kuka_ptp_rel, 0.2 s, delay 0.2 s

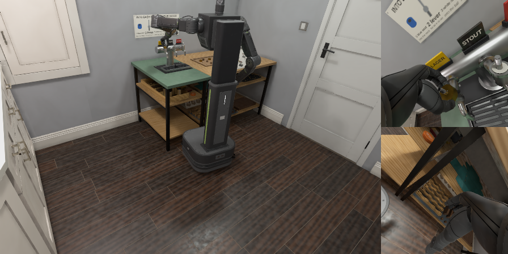R joints -40 13 0 84 1 -12 -2, 164 -299 601, -7 -18 -98, 99 13 -10, 81, tips 13 -10 103, 18 89 104, 3 90 105, -11 90 102, -24 88 86. L joints 89 39 -106 90 51 -67 88, 619 205 991, 0 -1 -100, -92 -39 0, 28, tips 13 -19 104, 20 -60 105, 5 -60 105, -8 -34 52, -17 -33 46. Torso joints 802. Base. Camera -1463 990 1515, 74 -39 -55, -44 -90 5

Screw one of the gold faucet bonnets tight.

R: PTP_REL {A1 0.06, A2 0.16, A3 -0.09, A4 -0.13, A5 0.15, A6 0.07, A7 0.06}
L: PTP_REL {A1 0.31, A2 1.10, A3 -0.51, A4 -0.34, A5 2.45, A6 4.69, A7 -7.37}
L: GRIP(12.8)
L: SET_ring({ring_x 0.1, ring_y 0.1, ring_z -1.5})
L: SET_little({little_x -0.1, little_y 0.0, little_z -0.9})
